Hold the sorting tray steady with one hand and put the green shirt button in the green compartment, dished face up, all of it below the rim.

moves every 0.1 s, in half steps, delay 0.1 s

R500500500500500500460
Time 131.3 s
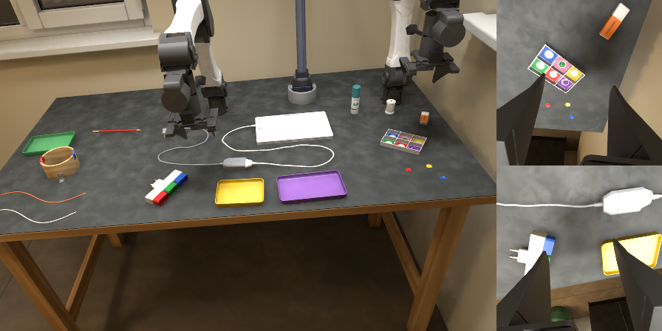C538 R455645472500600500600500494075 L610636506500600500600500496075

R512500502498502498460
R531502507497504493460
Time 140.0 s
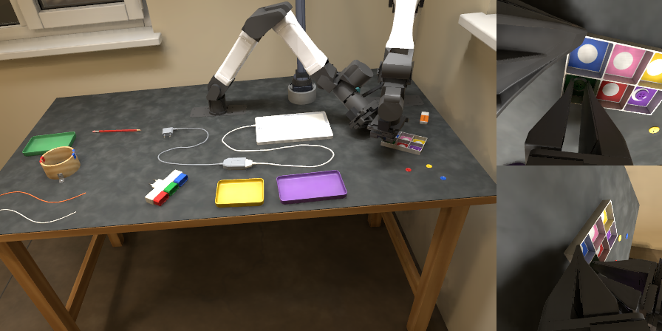C538 R595669501555556438532417454000 L590674490501600502585500448014

hold
hold
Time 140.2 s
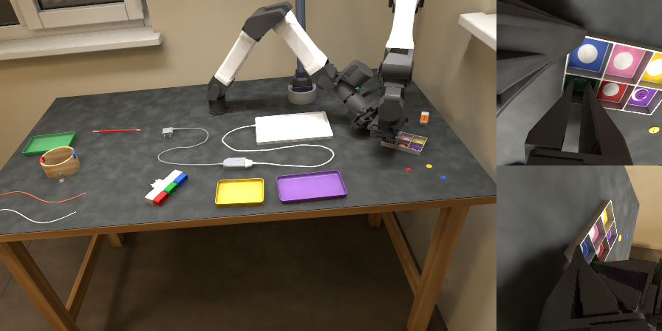C538 R595669501555556438532417454000 L590674490501600502585500447020

hold
L498500498
L498488498
L501470496
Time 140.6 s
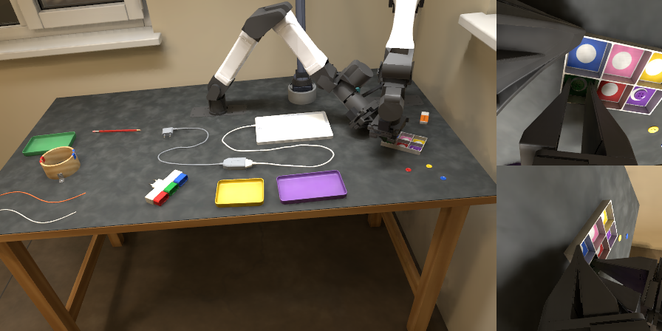C538 R595669501555556438532417454000 L590674490501600502585500447020

L503452496
R474546510507498521500 L507438497500500500520
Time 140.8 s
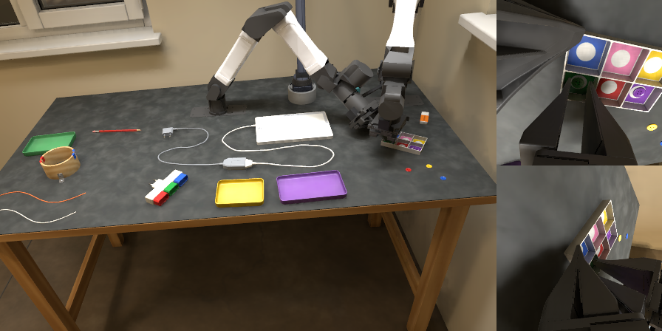C538 R595669501556556438532417454000 L590671489501600502585500448020

R491512503503500509500 L512428498500500500500
R497474504500500502500 L518424499
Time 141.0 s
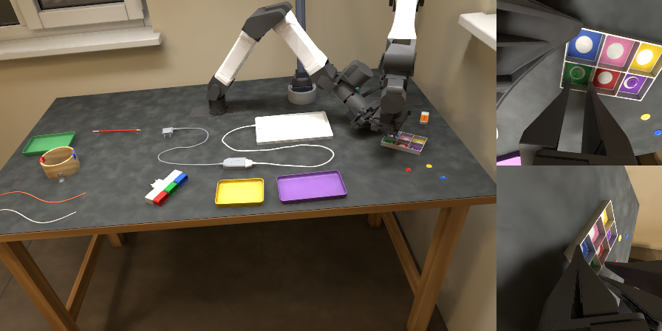C538 R595668500556556438532417454000 L590666489501600502585500448029

R493432507500500502500 L520428501
R483398516500500502525 L519436505
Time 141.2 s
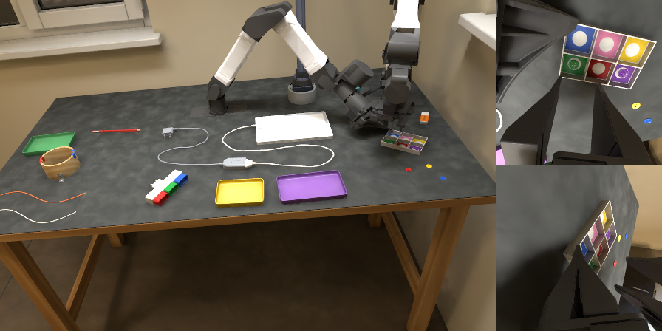C538 R596667501556555438531417454000 L592659489501600502585500448040

R474384526 L517448507
R469396531 L515460508
